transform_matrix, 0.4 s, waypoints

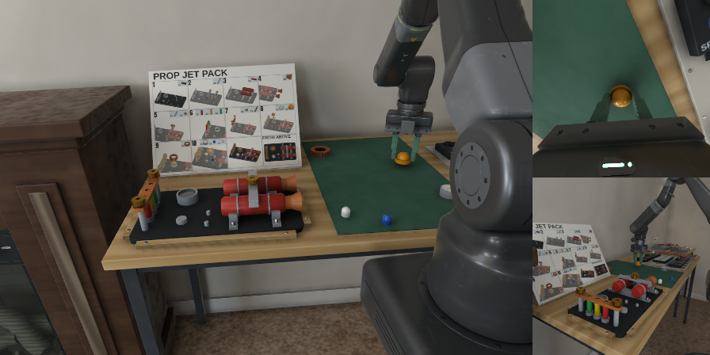R 590 -156 834, 1 0 -100, -50 -87 0, 39. Camera -235 312 1229, 89 -9 -45, -13 -99 -4
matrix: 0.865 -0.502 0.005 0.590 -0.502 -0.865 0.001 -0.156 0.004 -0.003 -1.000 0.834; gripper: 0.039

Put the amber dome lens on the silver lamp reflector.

matrix: 0.858 -0.513 0.002 0.570 -0.513 -0.858 0.001 -0.017 0.001 -0.002 -1.000 0.880; gripper: 0.000
